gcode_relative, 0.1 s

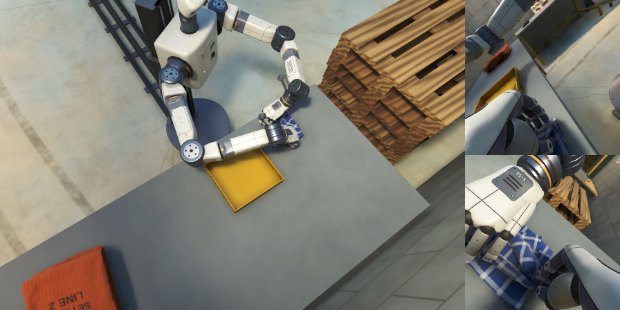R 601 -187 849, 0 -1 -100, 51 86 -1, 0, tips 15 40 124, 23 51 126, 4 44 124, -12 47 122, -28 49 109. L 485 -106 828, -8 -11 -99, 58 80 -14, 23, tips 15 -27 124, 21 -66 125, 4 -64 125, -13 -62 122, -28 -61 109. Base. Camera 613 -823 2006, -15 37 -91, 91 42 2

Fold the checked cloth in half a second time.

T2 G91 G1 X0.0 Y0.0 Z0.0 A0.0 B0.0 C0.0 S16.5
T2 M100 (thumb) 0.0 -1.1 0.0
T2 M100 (index) 0.0 1.5 0.0
T2 M100 (middle) 0.0 1.2 0.0
T2 M100 (ring) 0.0 1.5 0.0
T2 M100 (little) 0.0 1.6 0.0
